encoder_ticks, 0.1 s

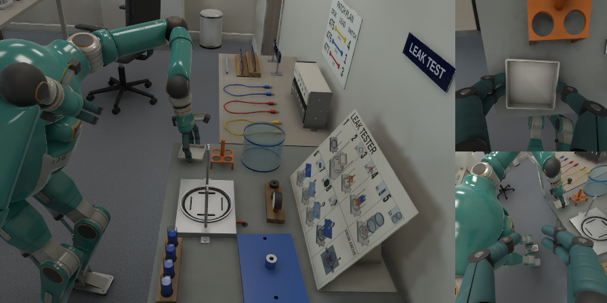R joints 76 68 10 125 -45 92 -84, 320 -141 345, -14 77 -62, 96 -3 -26, 33, tips 0 -26 145, 12 25 147, -12 25 147. L joints 107 79 -87 128 -105 72 -4, 458 217 21, 19 2 -98, 15 -99 1, 80, tips 0 49 145, 12 -47 146, -12 -47 146. Torso joints 357. Base. Camera 797 -786 775, -17 80 -58, 97 25 6
2915,2823,2162,3469,1533,3097,1087,33,0,-26,145,12,25,147,-12,25,147,3267,2947,1060,3505,854,2869,2001,80,0,49,145,12,-47,146,-12,-47,146,357,0,0,2048

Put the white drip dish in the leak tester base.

2915,2823,2163,3470,1533,3097,1087,34,0,-26,145,12,25,147,-12,25,147,3292,2956,1080,3511,892,2894,1993,64,0,40,145,12,-37,146,-12,-37,146,357,0,0,2048
